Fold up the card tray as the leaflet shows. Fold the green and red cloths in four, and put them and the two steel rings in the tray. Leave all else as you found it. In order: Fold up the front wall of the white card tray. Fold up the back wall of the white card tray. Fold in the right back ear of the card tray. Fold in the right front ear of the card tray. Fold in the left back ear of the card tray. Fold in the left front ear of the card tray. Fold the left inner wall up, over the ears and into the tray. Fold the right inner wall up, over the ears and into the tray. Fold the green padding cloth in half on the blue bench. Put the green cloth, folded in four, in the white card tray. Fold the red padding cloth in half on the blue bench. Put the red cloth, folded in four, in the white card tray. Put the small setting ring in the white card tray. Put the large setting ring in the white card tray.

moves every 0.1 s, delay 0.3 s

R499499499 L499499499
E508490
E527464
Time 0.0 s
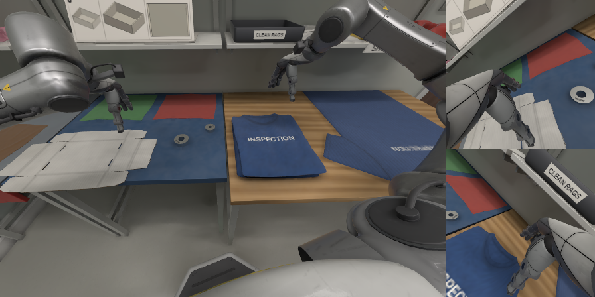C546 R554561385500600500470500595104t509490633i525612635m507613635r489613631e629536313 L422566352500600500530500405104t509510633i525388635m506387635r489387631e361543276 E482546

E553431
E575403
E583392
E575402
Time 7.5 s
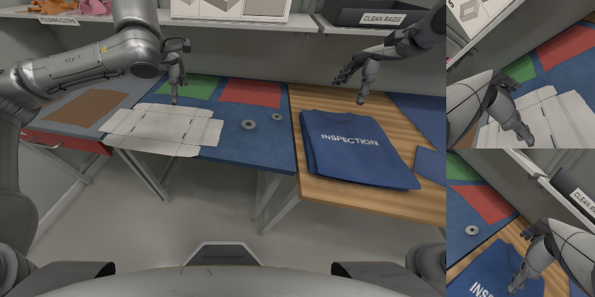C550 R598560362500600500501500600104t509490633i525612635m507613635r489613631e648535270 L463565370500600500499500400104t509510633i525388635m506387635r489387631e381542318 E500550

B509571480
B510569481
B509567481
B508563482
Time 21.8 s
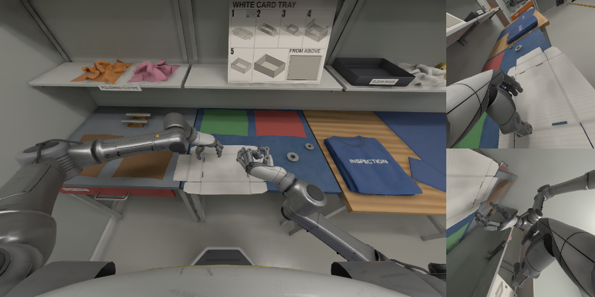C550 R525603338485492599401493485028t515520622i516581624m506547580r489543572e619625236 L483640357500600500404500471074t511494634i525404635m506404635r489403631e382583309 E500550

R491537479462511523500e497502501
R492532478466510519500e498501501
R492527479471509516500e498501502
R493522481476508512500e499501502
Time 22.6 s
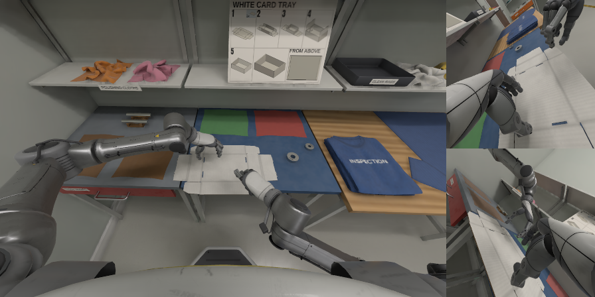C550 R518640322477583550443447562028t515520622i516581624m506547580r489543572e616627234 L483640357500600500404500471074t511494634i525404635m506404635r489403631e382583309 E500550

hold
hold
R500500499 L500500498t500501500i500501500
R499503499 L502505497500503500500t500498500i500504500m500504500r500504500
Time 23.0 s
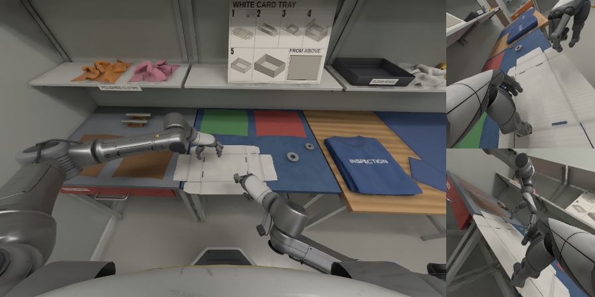C550 R517644318473588539450453573028t515520622i516581624m506547580r489543572e616627234 L483640357500600500404500471074t511494634i525404635m506404635r489403631e382583309 E500550

R499507499 L504510495500506500500t501496500i500506500m500505500r500505500
R499509499 L506513494500507500500t501497500m500505500r500505500
R500509499 L506513493500507500500t501497500m500503500r500504500
R500509499 L506513494500507500500t500500499m500501500r500502500
R499509499 L505513494500507500500t500493500i500505500m500502500
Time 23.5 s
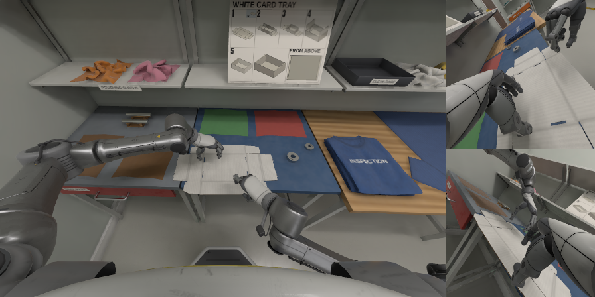C550 R517646318473588539450453572028t515520622i516581624m506547580r489543572e615628234 L484642356500600500403500475070t511493634i525407635m506407635r489406631e383584310 E500550

R499509499499500500500 L505513494501507500500t500499500i500501500m500501500
R499509499 L505512494501506500500t500497500i500501500
R499509499 L504509496500504500500t500501500i500498500
R499509499 L501506498
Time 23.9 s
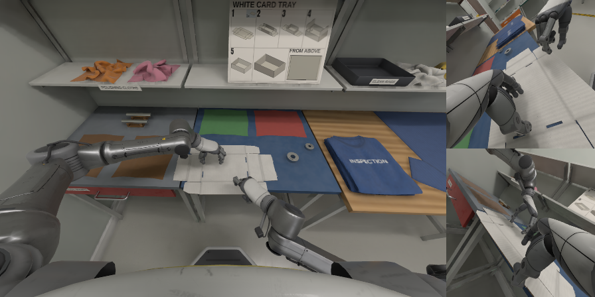C550 R517650318473588539450453572028t515520622i516581624m506547580r489543572e614629231 L487649354500600500401500486064t512490634i525410635m506409635r489409631e386586311 E500550

R499509499 L500504499
R499509499 L500504498
R499509499 L500504499
R499508499 L500504499
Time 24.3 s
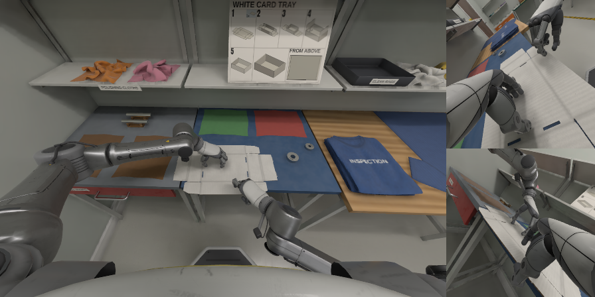C550 R516654318473589538450454573028t515520622i516581624m506547580r489543572e613630230 L488653353500600500400500492061t512488634i525411635m506410635r489409631e387588311 E500550

R500505499 Li500499500
R500502500 L499504499
Lm500499500
hold
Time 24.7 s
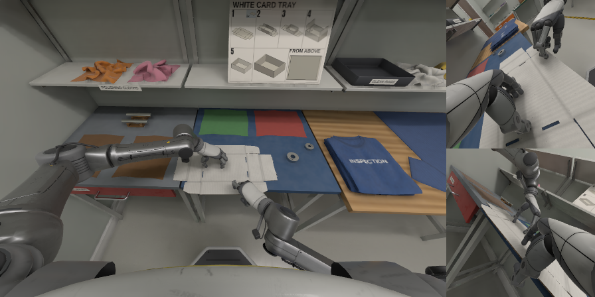C550 R516658318473589538450453573028t515520622i516581624m506547580r489543572e611631228 L488654353500600500400500492061t512488634i525411635m506411635r489409631e388588311 E500550

R500499500
R500499506 Lm500499501
R500499513 Li500498500
R500499516
R500499515e501499518 Li500498501m500498501
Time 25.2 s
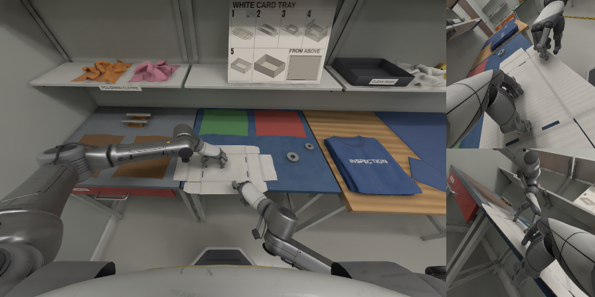C550 R516659319473589538450453573028t515520622i516581624m506547580r489543572e611631228 L488654353500600500400500492062t512488634i525411635m506410635r489409631e388588311 E500550

R500495509e502498514
R500490502e503498509
R500488499e503498507 Li500499500
R500488500t500501500e503498508
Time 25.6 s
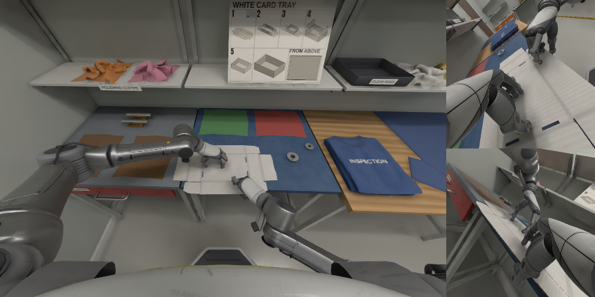C550 R516659324473589538450454573028t515520622i516581624m506547580r489543572e611631234 L488654353500600500400500492062t512488634i525410635m506411635r489409631e388588311 E500550

R500487501e503497509
R500487501e503497510
R500487502t501503499e503497511
R500487504t501504499e503497513 Lm500497501
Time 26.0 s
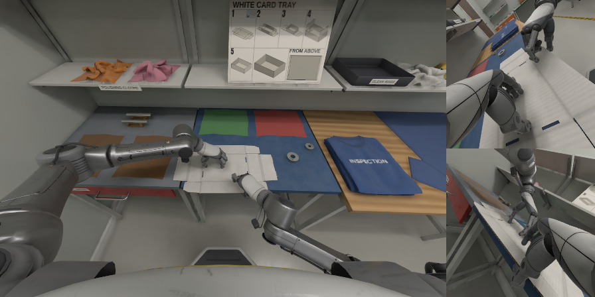C550 R516655325473589538450453573029t514519622i516581624m506547580r489543572e613630237 L488654353501600500400501492062t512488634i525410636m506410635r489409631e388588311 E500550

R500488505t501505499e503497514
R500489505t501506499e502497513
R499492503t501507498e501498510 Li500501500
Rt501508498e500499506
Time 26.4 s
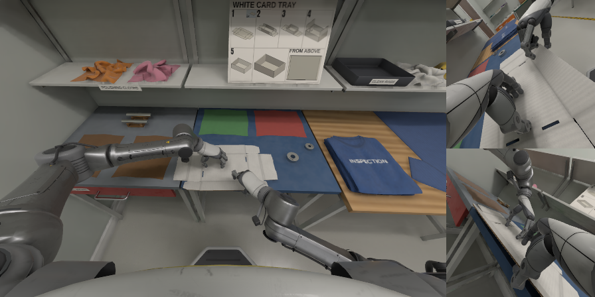C550 R516650327473588538450453573031t514517623i516581624m506547580r489543572e614629240 L488654353501600500400501492062t512488634i525409636m506410635r489409631e388588311 E500550

hold
Rt502508498 Lm501497500
R500498500
R500495503t502508498
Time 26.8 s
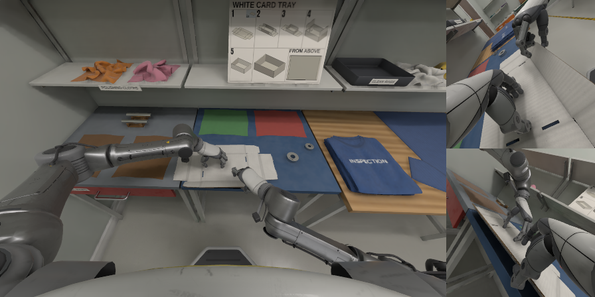C550 R516648328473588538450453573030t514517623i516581624m506547580r489543572e614628243 L488654353501600501400501492062t512488634i525410635m506410635r489409631e387588311 E500550

R500493507t502508498 L499506498
R499492509 L499507498
R499492509t502508498 Lm500498501
R499492509 Lm500499501
